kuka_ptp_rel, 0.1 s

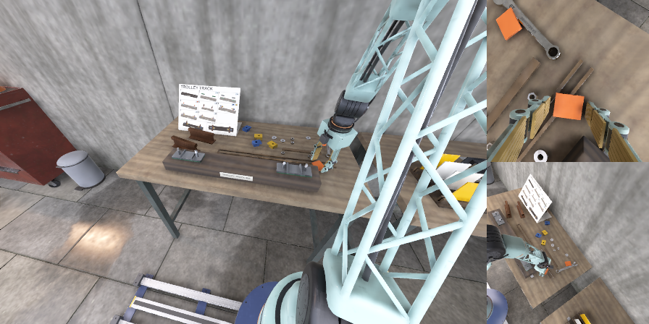R joints 40 24 128 4 17 -134, 515 -405 36, 16 -11 -98, -99 0 -16, 73. Torso joints 10. Base. Head -20 42. Camera 59 182 597, 70 -25 -66, -34 -94 0

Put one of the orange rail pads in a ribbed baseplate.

PTP_REL {A1 -0.03, A2 0.05, A3 0.04, A4 0.02, A5 -0.10, A6 0.01}
